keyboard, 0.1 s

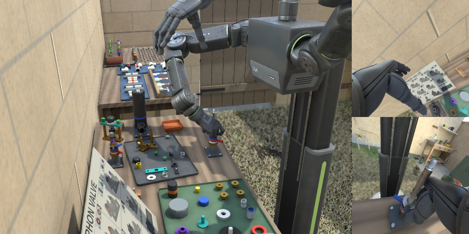R 136 591 1150, 17 93 34, 88 1 -47, 16, tips 14 19 91, 14 58 92, 5 38 53, -9 36 47, -18 35 43. L 8 139 682, 0 100 0, 96 0 28, 81, tips 13 10 103, 18 -89 104, 3 -90 105, -11 -90 102, -24 -88 86. Base. Camera 1522, -1 40 91, 100 3 0

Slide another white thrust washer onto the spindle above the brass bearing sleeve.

R> z2
